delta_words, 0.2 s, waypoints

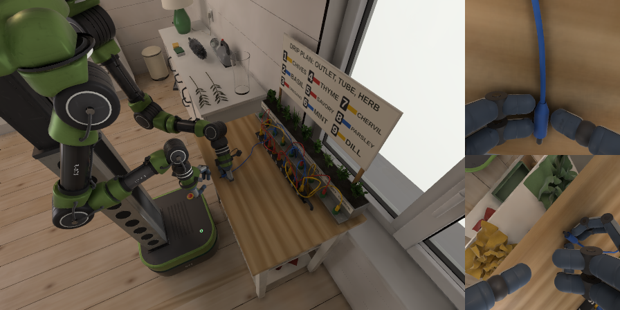R -177 769 501, 33 87 37, 21 -45 87, 18, tips 0 -18 130, 12 17 131, -12 17 131. L -106 848 583, -6 100 -3, 45 0 -89, 13, tips 0 16 128, 12 -15 130, -12 -14 130. Base. Camera 1608, -7 77 64, 100 9 0

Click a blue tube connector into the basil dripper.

R right 1 up 1 open 1t500501500i500500500m500499500 L left 1 down 3 away 1 tipaway 0 close 8t500496501i500505500m500505500 B500500500
